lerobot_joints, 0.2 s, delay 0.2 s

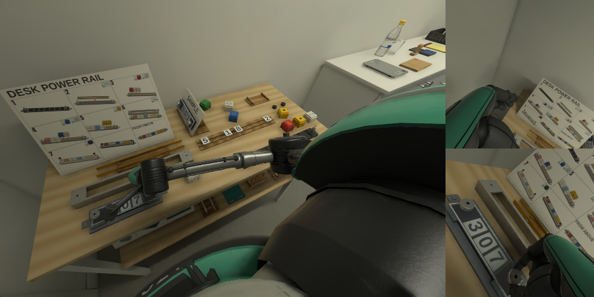R joints 40 29 -70 116 14 -79 58, 396 18 39, 1 0 -100, 95 30 1, 9, tips 11 29 125, 17 62 126, 6 45 69, -10 41 62, -21 41 55. L joints 73 112 -36 123 116 -63 81, 382 328 486, 34 -75 -57, -79 -55 25, 96, tips 15 12 123, 21 -106 124, 4 -106 125, -13 -107 122, -28 -104 102. Torso joints 336. Base. Head -34 49. Camera 83 -44 537, 51 -37 -78, -57 -82 2
{"right_j1.pos": 39.8, "right_j2.pos": 29.0, "right_j3.pos": -70.3, "right_j4.pos": 115.9, "right_j5.pos": 13.9, "right_j6.pos": -78.7, "right_j7.pos": 57.7, "right_grip.pos": 10, "right_thumb_x.pos": 11.4, "right_thumb_y.pos": 29.3, "right_thumb_z.pos": 125.0, "right_index_x.pos": 17.2, "right_index_y.pos": 62.1, "right_index_z.pos": 125.6, "right_middle_x.pos": 6.5, "right_middle_y.pos": 44.8, "right_middle_z.pos": 68.6, "right_ring_x.pos": -10.1, "right_ring_y.pos": 41.4, "right_ring_z.pos": 61.6, "right_little_x.pos": -21.3, "right_little_y.pos": 40.8, "right_little_z.pos": 55.2, "left_j1.pos": 73.4, "left_j2.pos": 111.8, "left_j3.pos": -36.4, "left_j4.pos": 122.7, "left_j5.pos": 116.4, "left_j6.pos": -62.5, "left_j7.pos": 80.8, "left_grip.pos": 100, "left_thumb_x.pos": 15.0, "left_thumb_y.pos": 12.0, "left_thumb_z.pos": 123.1, "left_index_x.pos": 21.1, "left_index_y.pos": -105.6, "left_index_z.pos": 124.2, "left_middle_x.pos": 4.0, "left_middle_y.pos": -106.2, "left_middle_z.pos": 125.3, "left_ring_x.pos": -12.6, "left_ring_y.pos": -106.9, "left_ring_z.pos": 121.5, "left_little_x.pos": -28.1, "left_little_y.pos": -104.4, "left_little_z.pos": 102.2, "t1.pos": 335.8, "forward.pos": 0.0, "left.pos": 0.0, "turn_left.pos": 0.0, "pan.pos": -34.5, "tilt.pos": 48.9}

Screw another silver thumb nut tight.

{"right_j1.pos": 39.8, "right_j2.pos": 28.9, "right_j3.pos": -70.3, "right_j4.pos": 115.9, "right_j5.pos": 13.9, "right_j6.pos": -78.7, "right_j7.pos": 57.7, "right_grip.pos": 17, "right_thumb_x.pos": 13.5, "right_thumb_y.pos": 24.7, "right_thumb_z.pos": 124.4, "right_index_x.pos": 16.3, "right_index_y.pos": 68.0, "right_index_z.pos": 125.2, "right_middle_x.pos": 6.5, "right_middle_y.pos": 44.8, "right_middle_z.pos": 68.2, "right_ring_x.pos": -10.2, "right_ring_y.pos": 41.4, "right_ring_z.pos": 61.3, "right_little_x.pos": -21.3, "right_little_y.pos": 40.8, "right_little_z.pos": 54.7, "left_j1.pos": 73.4, "left_j2.pos": 111.8, "left_j3.pos": -36.4, "left_j4.pos": 122.7, "left_j5.pos": 116.4, "left_j6.pos": -62.5, "left_j7.pos": 80.8, "left_grip.pos": 100, "left_thumb_x.pos": 15.0, "left_thumb_y.pos": 12.0, "left_thumb_z.pos": 123.1, "left_index_x.pos": 21.1, "left_index_y.pos": -105.6, "left_index_z.pos": 124.2, "left_middle_x.pos": 4.0, "left_middle_y.pos": -106.2, "left_middle_z.pos": 125.3, "left_ring_x.pos": -12.6, "left_ring_y.pos": -106.9, "left_ring_z.pos": 121.5, "left_little_x.pos": -28.1, "left_little_y.pos": -104.4, "left_little_z.pos": 102.2, "t1.pos": 335.8, "forward.pos": 0.0, "left.pos": 0.2, "turn_left.pos": 0.0, "pan.pos": -34.4, "tilt.pos": 48.9}
